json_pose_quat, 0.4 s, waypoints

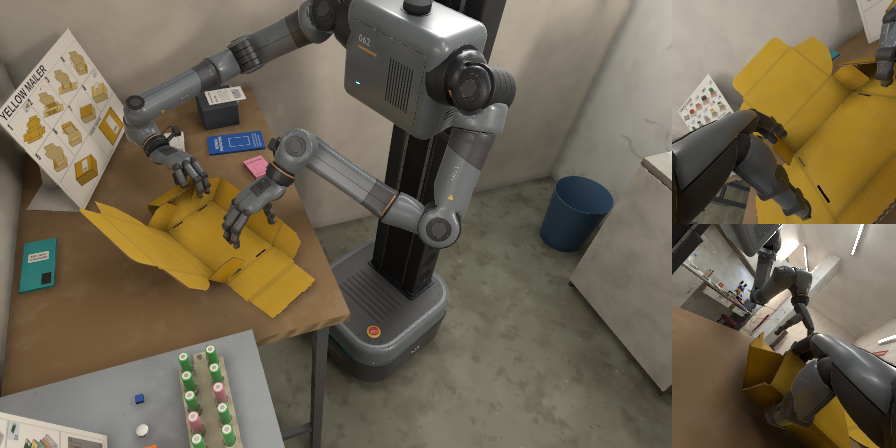R 518 -237 863, 0 59 -81, -15 80 58, 56, tips 17 8 123, 27 82 124, 6 81 124, -13 41 60. L 509 -10 911, 14 3 -99, -99 8 -14, 93, tips 17 11 122, 28 -98 125, 6 -99 125, -17 -99 121. Base. Camera 908 673 1743, -48 -49 -72, -75 66 5
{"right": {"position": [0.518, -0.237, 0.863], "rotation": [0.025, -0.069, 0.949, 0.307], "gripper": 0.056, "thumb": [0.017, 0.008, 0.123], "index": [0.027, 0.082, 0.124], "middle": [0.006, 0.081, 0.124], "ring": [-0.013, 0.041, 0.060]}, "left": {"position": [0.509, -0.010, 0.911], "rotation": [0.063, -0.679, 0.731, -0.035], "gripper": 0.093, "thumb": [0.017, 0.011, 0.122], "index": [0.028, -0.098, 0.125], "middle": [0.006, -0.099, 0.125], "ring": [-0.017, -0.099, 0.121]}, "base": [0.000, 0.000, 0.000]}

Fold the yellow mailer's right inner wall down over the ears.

{"right": {"position": [0.518, -0.237, 0.864], "rotation": [0.025, -0.070, 0.949, 0.307], "gripper": 0.042, "thumb": [0.017, 0.012, 0.123], "index": [0.027, 0.080, 0.124], "middle": [0.006, 0.082, 0.124], "ring": [-0.013, 0.041, 0.061]}, "left": {"position": [0.512, -0.005, 0.919], "rotation": [0.091, -0.543, 0.834, -0.039], "gripper": 0.062, "thumb": [0.016, -0.004, 0.124], "index": [0.027, -0.079, 0.125], "middle": [0.006, -0.079, 0.125], "ring": [-0.016, -0.079, 0.121]}}
